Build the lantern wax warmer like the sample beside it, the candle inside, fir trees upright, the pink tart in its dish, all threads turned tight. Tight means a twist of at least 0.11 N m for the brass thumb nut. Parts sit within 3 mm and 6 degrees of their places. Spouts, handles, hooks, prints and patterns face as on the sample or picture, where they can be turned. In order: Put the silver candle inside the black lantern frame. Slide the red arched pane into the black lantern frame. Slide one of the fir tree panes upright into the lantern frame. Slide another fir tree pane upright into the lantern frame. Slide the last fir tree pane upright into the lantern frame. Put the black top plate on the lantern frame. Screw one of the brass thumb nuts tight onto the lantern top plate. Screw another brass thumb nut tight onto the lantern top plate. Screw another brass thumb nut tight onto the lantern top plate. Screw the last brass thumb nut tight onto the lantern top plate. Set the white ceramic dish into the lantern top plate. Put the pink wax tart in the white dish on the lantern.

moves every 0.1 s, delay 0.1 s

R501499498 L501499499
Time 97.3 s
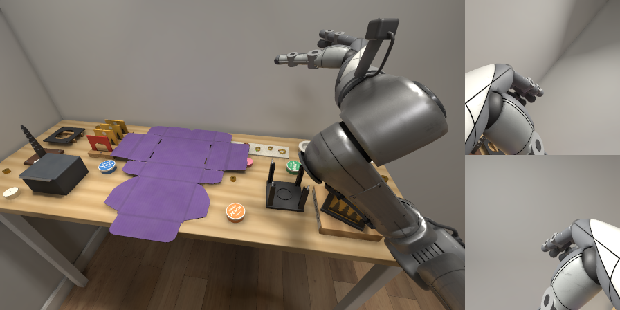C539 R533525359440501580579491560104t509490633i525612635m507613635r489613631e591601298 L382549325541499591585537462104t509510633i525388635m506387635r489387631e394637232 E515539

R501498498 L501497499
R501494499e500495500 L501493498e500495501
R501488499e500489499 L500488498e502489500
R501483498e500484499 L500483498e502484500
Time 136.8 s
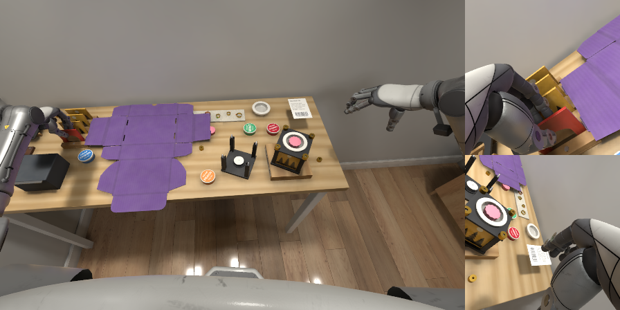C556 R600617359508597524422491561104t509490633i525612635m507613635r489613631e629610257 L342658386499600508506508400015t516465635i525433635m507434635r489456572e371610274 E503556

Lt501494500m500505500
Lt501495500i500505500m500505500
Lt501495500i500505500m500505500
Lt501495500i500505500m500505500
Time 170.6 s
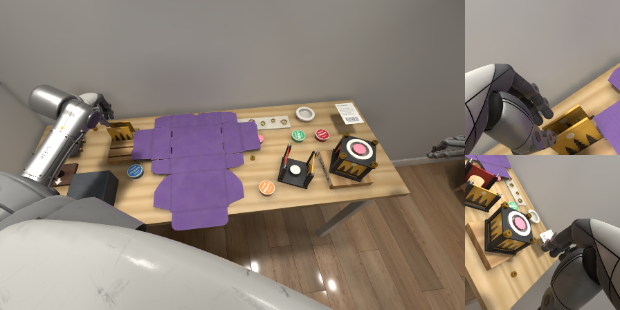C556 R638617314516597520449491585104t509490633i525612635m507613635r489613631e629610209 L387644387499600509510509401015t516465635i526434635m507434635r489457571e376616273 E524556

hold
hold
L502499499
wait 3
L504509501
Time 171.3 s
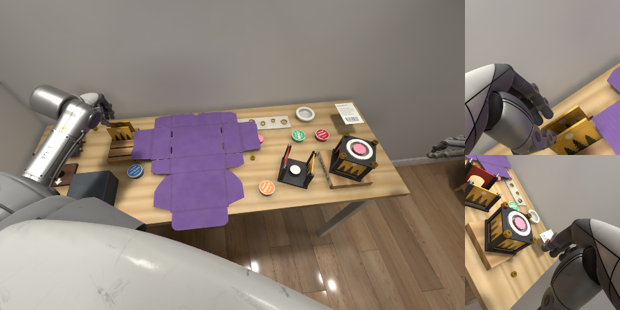C556 R638617314516597520449491585104t509490633i525612635m507613635r489613631e629610209 L388644387499600509510509401015t516465635i526434635m507434635r489457571e377616273 E524556

L507520502
L506525502
L504525501
L502521500
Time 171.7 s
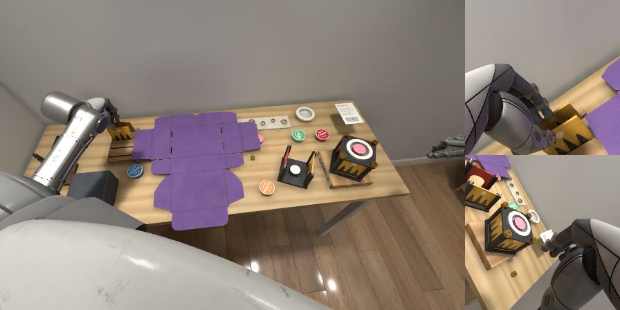C556 R638617314516597520449491585104t509490633i525612635m507613635r489613631e629610209 L390651388499600508510508401015t516465635i526434635m507434635r489457571e380619273 E524556

L500514499
L500507498
hold
hold
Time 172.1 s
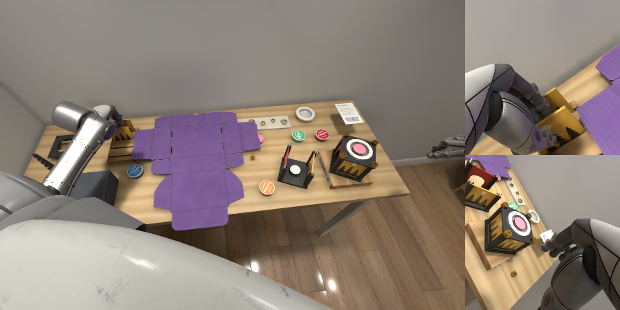C556 R638617314516597520449491585104t509490633i525612635m507613635r489613631e629610209 L391658388499600509510509401015t516465635i526434635m507434635r489457571e382622272 E524556

hold
Lt501496500i500503500m500503500
Lt501494500i500504500m500504500
Li500504500m500505500
Lt501495500i500505500m500505500
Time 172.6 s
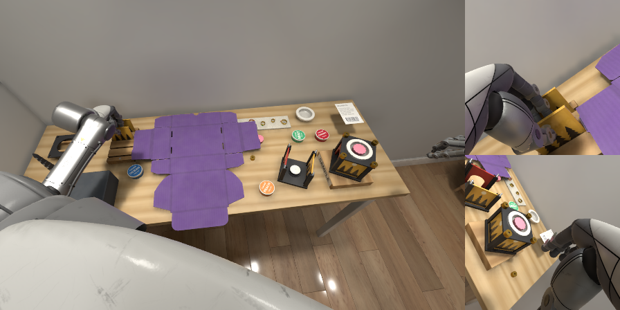C556 R638617314516597520449491585104t509490633i525612635m507613635r489613631e629610209 L391658388499600509510509401008t517461635i526437635m507437635r489457571e382622272 E524556

Lt501495500i500505500m500505500
Lt501495500i500505500m500505500
Lt500499500i500501500m500501500
Lt501492497i499503499m500503498r500500499
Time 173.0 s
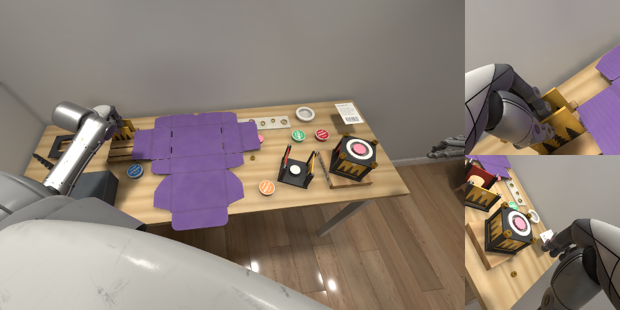C556 R638617314516597520449491585104t509490633i525612635m507613635r489613631e629610209 L390658388499600509510509401001t517458635i526441636m507441636r489457571e382622272 E524556

Lt502485494i498506497m500505496r500500497
Lt502482493i498508497m499508496
Lt502483493r500500497
Lt502483494i498509497r500500497
Lt501484494m500509496r500500497
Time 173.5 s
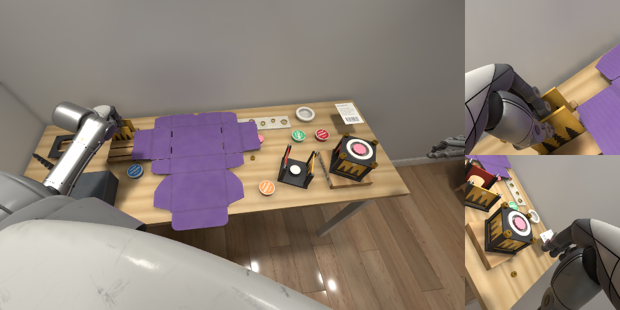C556 R638617314516597520449491585104t509490633i525612635m507613635r489613631e629610209 L391658388499600509510509401000t517456634i526441636m506441635r489457568e382622272 E524556

Lt501483494r500500497
Lt501483493m500508496r500499497
L500492500t501483493r500499497
L500480499t501483493r500499497
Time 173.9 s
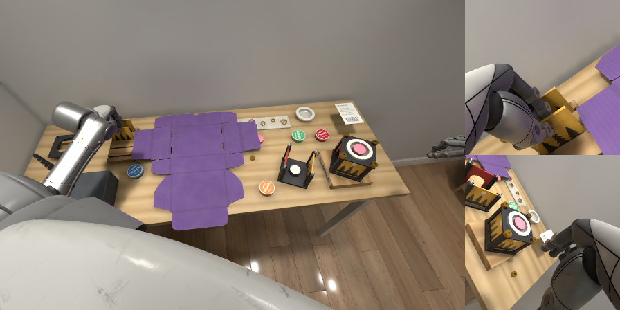C556 R638617314516597520449491585104t509490633i525612635m507613635r489613631e629610209 L391658388499600509510509401000t517457634i525442636m507442635r489456564e382622272 E524556

L502468499501500500500t501483493
L507459499502501501500t501483494r500499498
L518459500505503503500t501483494
L533466501510505504500t501483494r499498499
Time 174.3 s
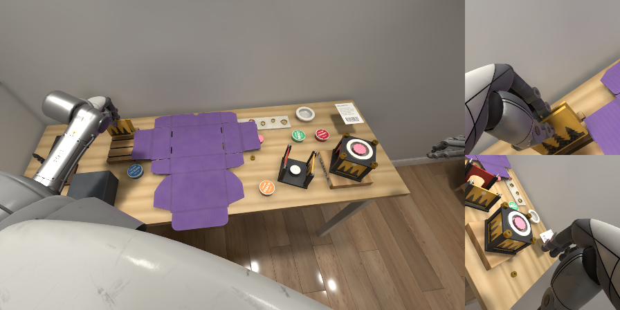C556 R638617314516597520449491585104t509490633i525612635m507613635r489613631e630610209 L393643388498599511509512401000t517457634i525442636m507442635r489455561e379619274 E524556

L544474500512506504500t501483494
L549479497510506503500t501483494
L550484493507505502500t501483494
L551487490505505500500t501483494
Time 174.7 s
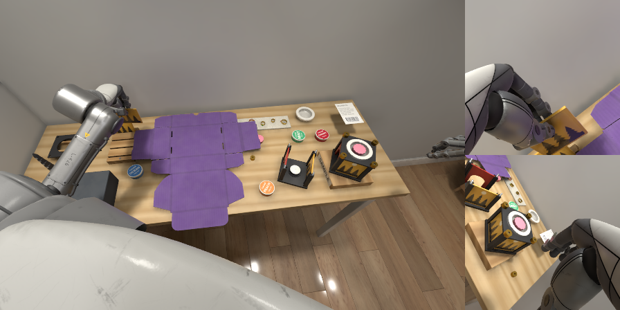C556 R638617314516597520449491585104t509490633i525612635m507613635r489613631e629610209 L409633389494597526501526403000t517457634i525442636m507442635r489453560e384623274 E524556

L550489488503504499500t501483493
L550491486501504498500t501483493
L549492485501503497500t501483493
L549492485500503497500t501483494
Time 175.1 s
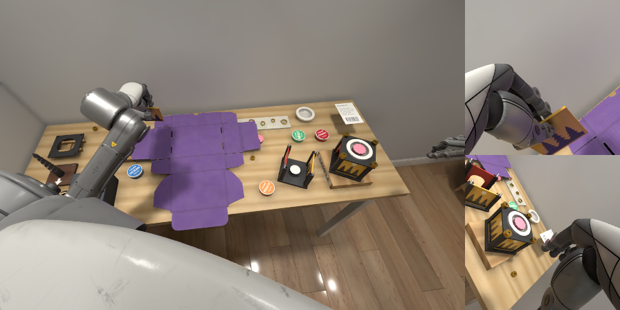C556 R638617314516597520449491585104t509490633i525612635m507613635r489613631e629610209 L431629384496595531495531405000t517457634i525442636m507442635r488453560e393629277 E524556

L549493484499503496500t501483494
L549493484499503496500t501483494
L549493484499503496500t501483494
L548493484498503497500t501483494e529509516
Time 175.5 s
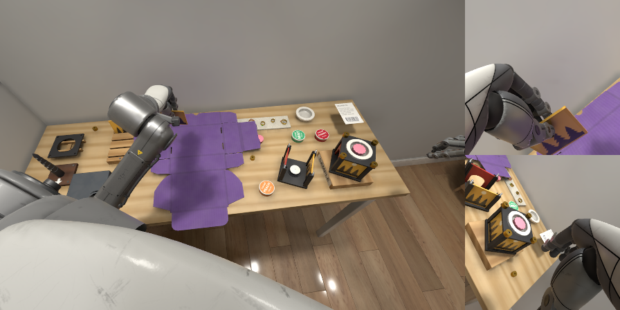C556 R638617314516597520449491585104t509490633i525612635m507613635r489613631e629610209 L453626377502595531493531405000t517457634i525442636m507442635r488453560e405635281 E524556

L548493483498503497500t501483494e531508516
L548493484499503496500t501483494e535509514
L549493484499503496500t501483494e537508513
L549493484498503496500t501483494e538506512
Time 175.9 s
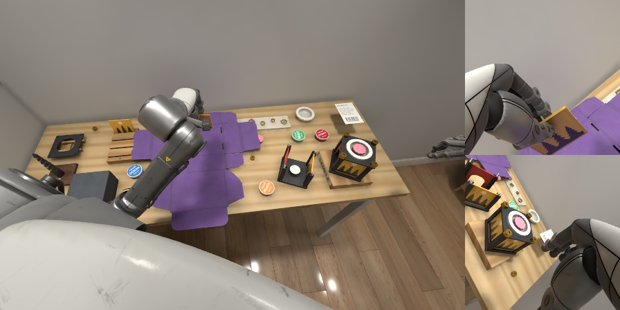C556 R638617314516597520449491585104t509490633i525612635m507613635r489613631e629610209 L475623369508595529490530405000t517457635i525442636m507442635r488453560e419639286 E524556

L548493484498503496500t501483494e539504510
L548493483499503497500t501483493e540503509
L548493483499502497500t501483493e537501510
L548493484499502496500t501483494e528496518
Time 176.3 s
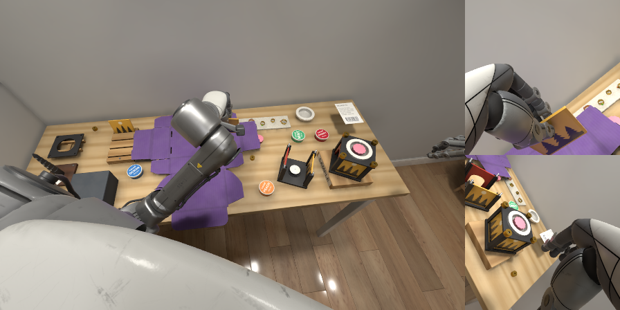C556 R638617314516597520449491585104t509490633i525612635m507613635r489613631e629610209 L497620362514595527488529405000t517457635i525442636m507442635r488453560e436641290 E524556

L548494484499503496500t501483494e527495517
L547496484498504497500t501483494m499507497e534497509
L547498483498504498500t501483494e538497503
L548499482498503499500t501483494e537496501
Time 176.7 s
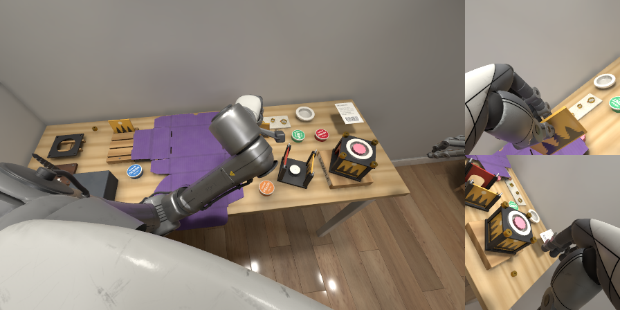C556 R638617314516597520449491585104t509490633i525612635m507613635r489613631e629609209 L519618354519595525486528405000t517457635i525442636m507442635r488453560e450640295 E524556

L547503482497504500500t501483493e536495499
L546509481496505502500t501483493e533494497
L541517481495505506500t501483493e528495496
L533527481494506509500t501483494e521495499
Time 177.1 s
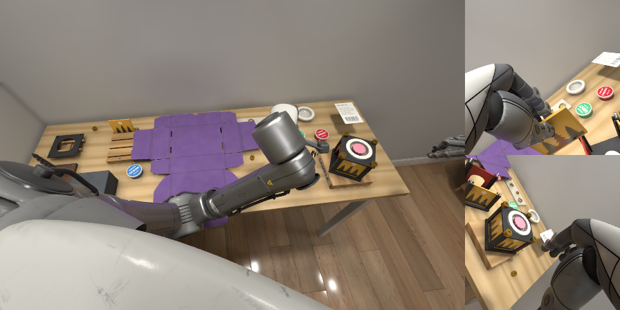C556 R638617314516597520449491585104t509490633i525612635m507613635r489613631e629609209 L540620346518596520480523405000t517457634i525441636m507442635r488453560e465638295 E524556

L525529483494506510500t501483494e510495509
L516524488495504509500t501483494e505494512
L508515493497503506500t501483494e504496506
L502506497t501483493e502499501
